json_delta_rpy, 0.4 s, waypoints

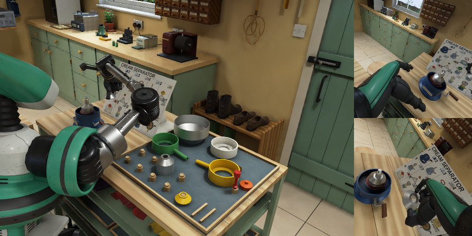R 654 -68 182, -1 0 -100, 99 11 -1, 31, tips 16 16 109, 15 80 109, 6 44 63, -10 43 56, -22 42 51. L 577 242 172, 25 -78 -57, -95 -31 1, 96, tips 15 12 123, 23 -106 124, 6 -106 125, -10 -40 66, -21 -39 60. Base. Camera -562 -569 738, 88 13 -45, 17 -98 5

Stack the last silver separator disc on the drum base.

{"right": {"position": {"x": 25.3, "y": 129.9, "z": -10.3}, "rotation": {"roll": 0.4, "pitch": -0.5, "yaw": 5.6}, "grip": 0.17, "thumb": {"thumb_x": 1.2, "thumb_y": 22.5, "thumb_z": -8.4}, "index": {"index_x": 4.1, "index_y": -23.1, "index_z": -8.7}, "middle": {"middle_x": 0.0, "middle_y": 0.1, "middle_z": 0.0}, "ring": {"ring_x": -0.1, "ring_y": 0.2, "ring_z": -0.1}, "little": {"little_x": 0.4, "little_y": 0.0, "little_z": -0.1}}, "left": {"position": {"x": -0.3, "y": -0.1, "z": -1.0}, "rotation": {"roll": 0.0, "pitch": 0.1, "yaw": 0.0}, "thumb": {"thumb_x": 0.0, "thumb_y": -0.3, "thumb_z": 0.1}, "index": {"index_x": -0.6, "index_y": -0.1, "index_z": 0.0}, "middle": {"middle_x": -0.5, "middle_y": 0.0, "middle_z": 0.0}, "ring": {"ring_x": -0.1, "ring_y": 0.0, "ring_z": 0.0}, "little": {"little_x": 0.6, "little_y": 0.1, "little_z": 0.5}}, "base": {"forward": -0.1, "left": 0.0, "turn_left": 0.0}}
